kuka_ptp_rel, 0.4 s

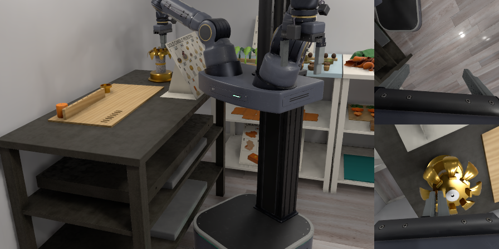R joints 81 50 -63 48 55 83 -49, -66 -778 189, 0 0 -100, 96 27 0, 4. L joints 25 -3 -5 102 -19 71 -31, 310 438 329, 0 0 -100, 9 100 0, 110. Torso joints 585. Base. Camera 1226 1123 581, -57 -74 -35, -79 61 -3

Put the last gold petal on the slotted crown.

R: PTP_REL {A1 -0.13, A2 0.07, A3 0.03, A4 0.16, A5 -0.05, A6 -0.18, A7 0.00}
R: GRIP(18.9)
